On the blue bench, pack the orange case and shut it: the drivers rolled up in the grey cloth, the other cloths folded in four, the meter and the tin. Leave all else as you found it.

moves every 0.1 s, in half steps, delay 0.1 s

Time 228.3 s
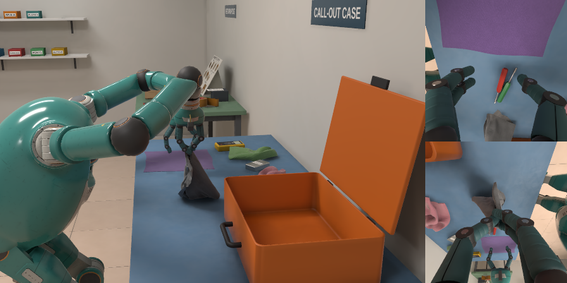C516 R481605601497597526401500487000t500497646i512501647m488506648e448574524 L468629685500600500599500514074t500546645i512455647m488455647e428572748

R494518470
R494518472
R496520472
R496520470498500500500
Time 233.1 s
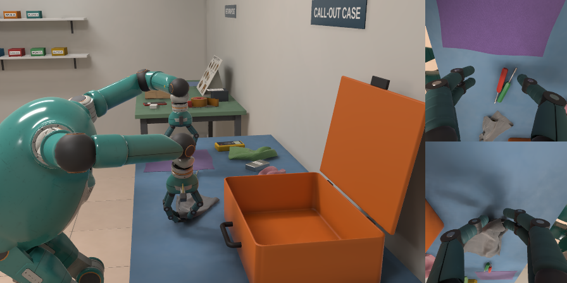C516 R477645566497597525401500487026t500478645i512520647m488521646e421578504 L468629685500600500599500514074t500546645i512455647m488455647e428572748

R500498500
R500494500
R500494500
hold
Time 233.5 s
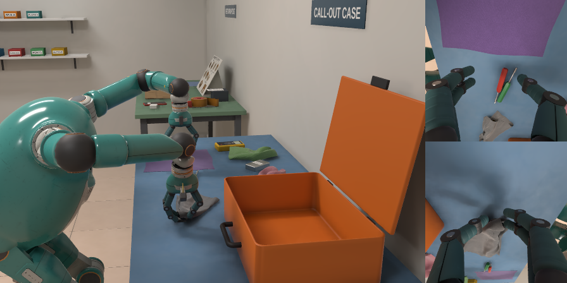C516 R476645566497597525401500487026t500478645i512520647m488521646e421577504 L468629685500600500599500514074t500546645i512455647m488455647e428572748

hold
R500486504496500500500
R499474510492500500500
R499470514490500499500
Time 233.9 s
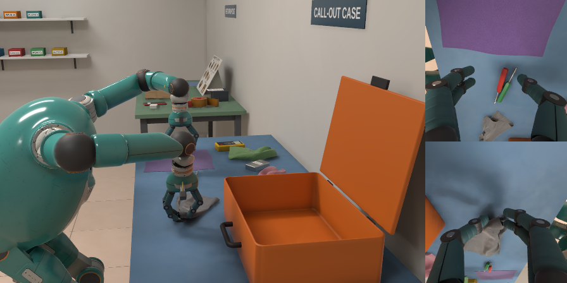C516 R476643566497597524401500487026t500478645i512520647m488521646e421577504 L468629685500600500599500514074t500546645i512455647m488455647e428572748

R497472518488500499500e521496511
R494482538490500499500
R490492560490500499500
R490498570490500499500
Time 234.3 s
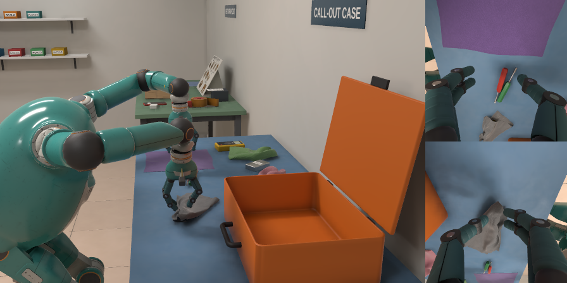C516 R476637571498599517401500487026t500478645i512520647m488521646e426577506 L468629685500600500599500514074t500546645i512455647m488455647e428572748

R490498574490500499500
R490498574492500500500
R490498572492500498500
R490498572492500498500e561508556
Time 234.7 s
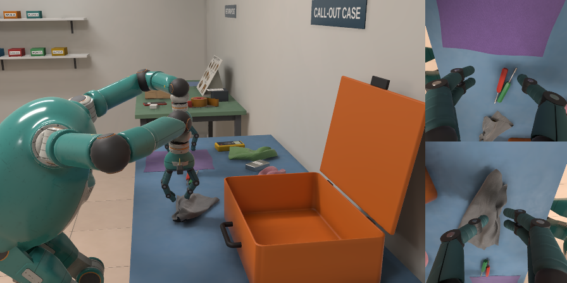C516 R473637587498600509401500487026t500478645i512520647m488521646e440581515 L468629685500600500599500514074t500546645i512455647m488455647e428572748

R490498572490500499500e562506564
R490498572490500499500e560506570
R490500570492500500500e552502567
R491506556
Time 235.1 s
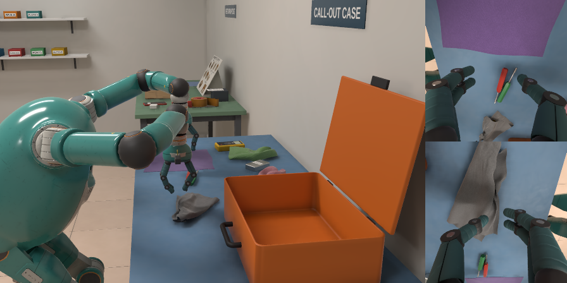C516 R471636603499600502401500487026t500478645i512520647m488521646e453583529 L468629685500600500599500514074t500546645i512455647m488455647e428572748

R494514538
R496518530
R496520530
R496520532
